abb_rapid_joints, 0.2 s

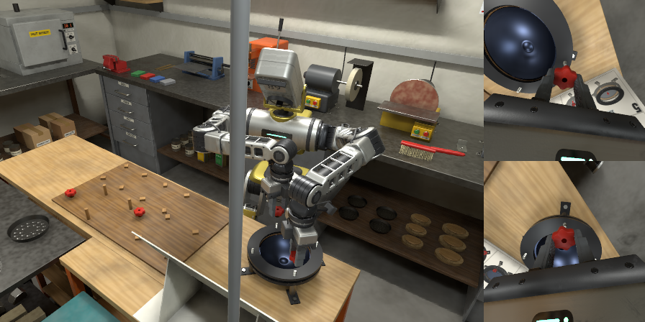R joints 100 -5 -83 75 -82 99 -149, 405 99 147, 0 0 -100, -76 64 0, 33. L joints 118 20 -128 57 -54 84 148, 572 198 148, 0 1 -100, 85 53 0, 33. Torso joints 380. Base. Camera 1246 289 823, -81 -30 -51, -36 93 3
T_ROB_R: MoveAbsJ [100.2,-4.8,-82.6,74.6,-81.8,99.0,-149.2], vmax, fine, tool0;
T_ROB_R: g_MoveTo 32.8;
T_ROB_L: MoveAbsJ [117.9,20.1,-127.6,57.3,-53.8,83.9,148.0], vmax, fine, tool0;
T_ROB_L: g_MoveTo 32.8;
Set_torso [379.7];
Set_base [0.0,0.0,0.0];

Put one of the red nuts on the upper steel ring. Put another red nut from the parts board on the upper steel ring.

T_ROB_R: MoveAbsJ [98.4,-4.7,-83.9,75.6,-83.2,97.3,-148.7], vmax, fine, tool0;
T_ROB_R: g_MoveTo 22.8;
T_ROB_L: MoveAbsJ [116.6,20.9,-128.0,59.3,-54.6,81.4,148.8], vmax, fine, tool0;
T_ROB_L: g_MoveTo 0.0;
Set_base [0.0,-0.1,0.0];
